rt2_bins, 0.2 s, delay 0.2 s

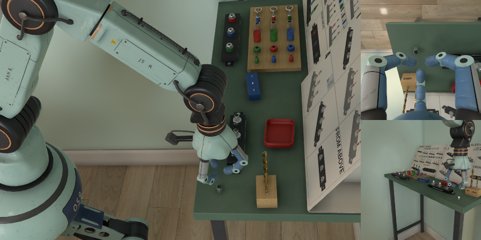R 444 -72 54, 1 0 -100, 53 85 0, 19, tips 0 -17 132, 15 9 132, -15 8 132. Camera 552 -797 958, -16 70 -70, 99 8 -15

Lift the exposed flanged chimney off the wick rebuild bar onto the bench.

0 138 154 125 128 128 128 221 128 128 128 128 128 128 128 128 128
